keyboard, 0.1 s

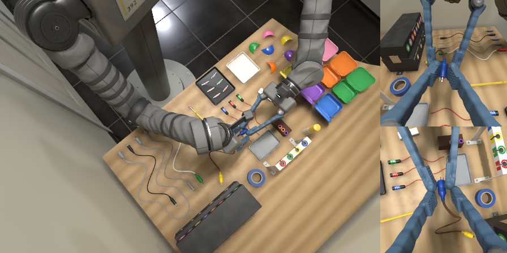R 155 825 137, 49 86 14, 60 -21 -77, 26. L 178 819 158, -68 37 -64, -60 24 77, 12. Camera 1747, -1 98 20, 100 1 0

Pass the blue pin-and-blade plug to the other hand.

R> a1 r1 x26 L> x12
